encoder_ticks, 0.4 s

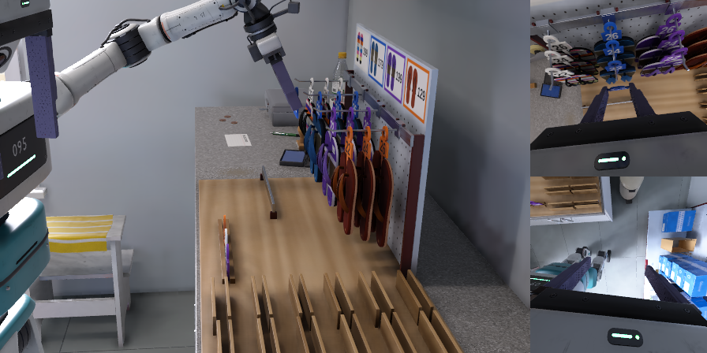R joints -2 140 39 86 -35 115 -151, 311 -311 1345, 0 0 -100, 0 -100 0, 128. L joints 128 63 -105 72 -88 89 19, 561 504 1196, 41 8 -91, 20 -98 1, 49. Torso joints 393. Base. Camera 643 -953 1572, -9 93 -36, 99 10 1
2023,3641,2493,3032,1648,3356,333,128,3500,2759,852,2866,1048,3064,2270,49,393,0,0,2048

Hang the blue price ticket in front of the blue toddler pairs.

2025,3640,2493,3035,1648,3355,334,128,3464,2700,826,2760,1070,3011,2223,45,393,0,0,2048
